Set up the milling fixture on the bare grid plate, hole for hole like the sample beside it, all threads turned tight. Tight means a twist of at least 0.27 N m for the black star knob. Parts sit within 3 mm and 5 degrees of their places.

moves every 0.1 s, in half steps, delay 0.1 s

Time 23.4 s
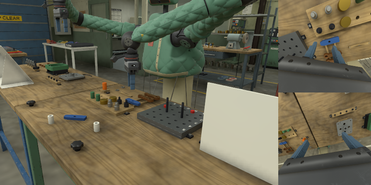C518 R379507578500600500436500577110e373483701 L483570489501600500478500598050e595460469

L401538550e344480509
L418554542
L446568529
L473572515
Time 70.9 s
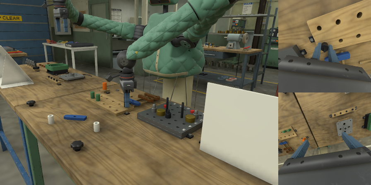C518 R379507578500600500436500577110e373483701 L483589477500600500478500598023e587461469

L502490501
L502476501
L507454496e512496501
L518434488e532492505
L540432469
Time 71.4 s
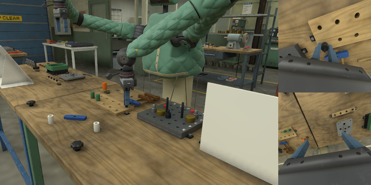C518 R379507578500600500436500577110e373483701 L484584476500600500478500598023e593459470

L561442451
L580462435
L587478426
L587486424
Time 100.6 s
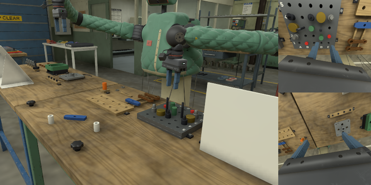C518 R376507582500600500436500577110e370483705 L534563468498600503448496586038e660516489

L499506510503496503500e493500496
L501508511503496503500e495492496
Re498500491 L499506510501496502500e495482495
L498506514502496501500e491484493
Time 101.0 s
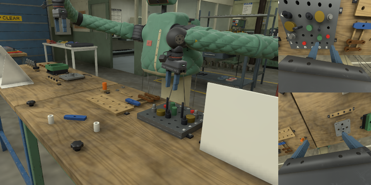C518 R376507582500600500436500577110e370483705 L534565469495600505446493584038e660522490

L498506514504496501500e489488493
L496506513503496503500e495484495
L498510516503496503500e497490495
L495504517503498503500e491494493
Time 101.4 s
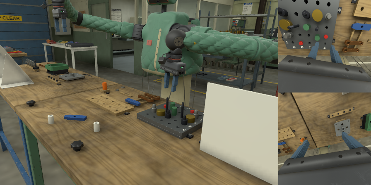C518 R376508582500600500436500577110e370483705 L532567471494600507444491582038e659525489

L493506517503498503500e489496493
L493506517503496503500e491494493
L493508519e488502492
L491506518503498503500e486502492
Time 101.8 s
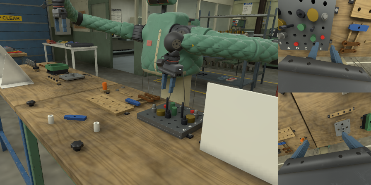C518 R376507582500600500436500577110e370483705 L529569474492599509442488580038e658523488

L486504519503498503500e480522490
L485506519503498503500e480544490
L482506522503498503500e472560490
L480504521503498503500e472556490
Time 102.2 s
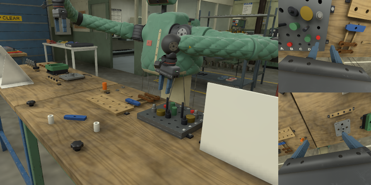C518 R376507582500600500436500577110e370483705 L526571477490599511441485579038e656524487

L479504523503498503500e474546489
L479504523503498503500e472540488
L477502523e468542487
L475500524504500501500e463540486
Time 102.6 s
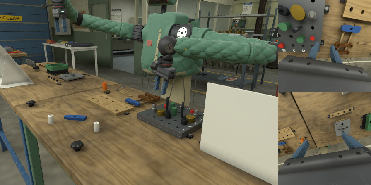C518 R376507582500600500436500577110e370483705 L521572481489598514440482578038e652528485

L475502524e465534484
L475502524e463530484
L475500524501500502500e463526486
L474498526e467520485
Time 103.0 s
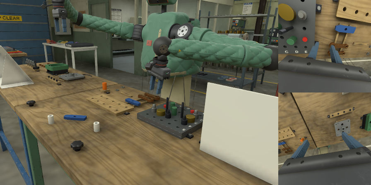C518 R376507582500600500436500577110e370483705 L515573485488598515440481578038e647531482

L474498526502500501500e463518484
L472498526e457520482
L472496526502502501500e459516483
L474496526e461510483
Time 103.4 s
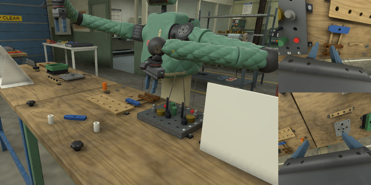C518 R376507582500600500436500577110e370483705 L509574489488598516441480578038e641532479

L474494526e461508483
L475492524500502500500e459506483
L477494525e461502483
L477494525498502499500e461502483
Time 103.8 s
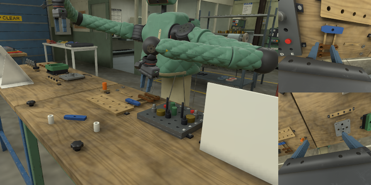C518 R376507582500600500436500577110e370483705 L504573494488598517442479579038e635532476

L477492525e457500484
L477492523499502498500e459498483
L480492521e463494484
L482492520498502499500e458492486
